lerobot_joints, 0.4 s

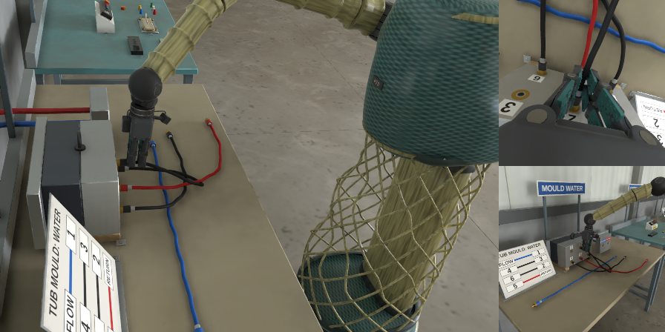R joints 106 5 43 66 -57 -55 46, 930 22 158, 10 0 -99, 0 100 0, 12. Torso joints 769. Camera 1036 1191 925, -30 -78 -54, -95 28 12
{"j1.pos": 106.4, "j2.pos": 5.2, "j3.pos": 42.8, "j4.pos": 66.4, "j5.pos": -56.6, "j6.pos": -54.8, "j7.pos": 45.6, "grip.pos": 10, "t1.pos": 769.3}

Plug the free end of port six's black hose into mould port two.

{"j1.pos": 106.6, "j2.pos": 5.2, "j3.pos": 42.6, "j4.pos": 66.9, "j5.pos": -56.6, "j6.pos": -54.6, "j7.pos": 46.0, "grip.pos": 28, "t1.pos": 769.3}
